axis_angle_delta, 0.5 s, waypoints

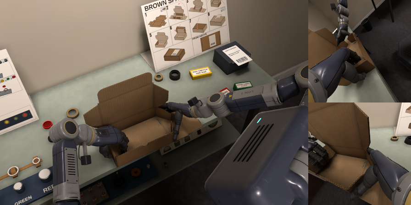R 543 -88 828, -4 74 -67, 100 5 0, 96, tips 10 -28 113, 22 125 110, 5 120 118, -13 119 114, -28 113 96. L 520 107 830, -1 -13 -99, 10 99 -13, 32, tips 14 -19 124, 21 -65 124, 5 -66 124, -13 -70 121, -27 -66 109. Base. Camera -47 258 1758, 57 -31 -76, -50 -87 -2

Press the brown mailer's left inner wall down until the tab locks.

right position: 0.1 0.0 -0.1; rotation: -0.17 -0.65 0.74 0.1; gripper: 9.6; thumb: 0.0 0.3 0.2; index: 0.0 -0.4 0.2; middle: -0.1 -0.9 0.3; ring: 0.0 0.0 0.0; little: -0.1 0.2 -0.2
left position: 0.1 0.5 0.0; rotation: 0.99 -0.08 -0.14 2.9; gripper: 0.5; thumb: 0.1 -1.5 -0.2; index: 0.0 1.0 -0.1; middle: 0.0 0.8 0.0; ring: 0.0 0.3 0.0; little: 0.0 0.7 0.0
base: 0.0 0.0 0.0
